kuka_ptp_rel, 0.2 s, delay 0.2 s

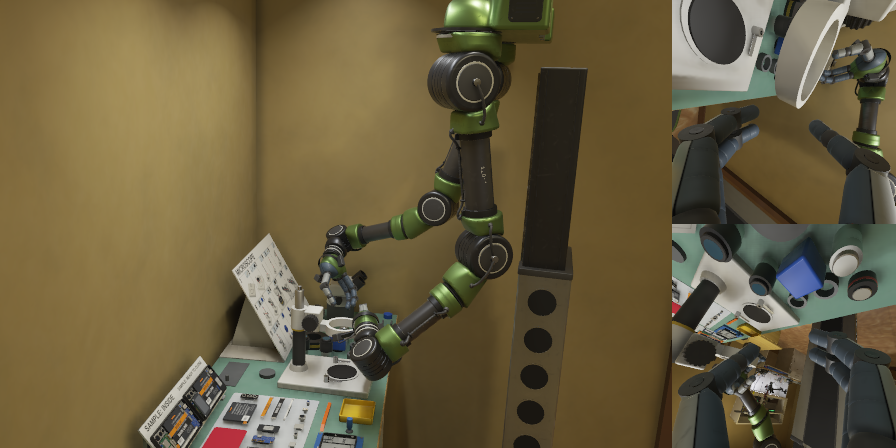R joints 7 11 61 68 -92 110, 433 -97 930, -45 53 -72, -47 -83 -32, 55, tips 0 -37 145, 12 35 146, -12 35 146. L joints 32 -18 71 96 -106 68, 299 91 936, 21 -88 -43, 32 -35 88, 55, tips 0 37 145, 12 -35 146, -12 -35 146. Torso joints 832. Base. Camera -105 1579 1591, 31 -92 -23, -95 -32 3

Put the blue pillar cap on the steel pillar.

R: PTP_REL {A1 -0.13, A2 -3.63, A3 7.01, A4 -6.92, A5 -3.54, A6 -11.04}
R: GRIP(55.2)
L: PTP_REL {A1 -6.85, A2 -1.30, A3 0.41, A4 -1.45, A5 1.66, A6 -16.55}
L: GRIP(55.2)
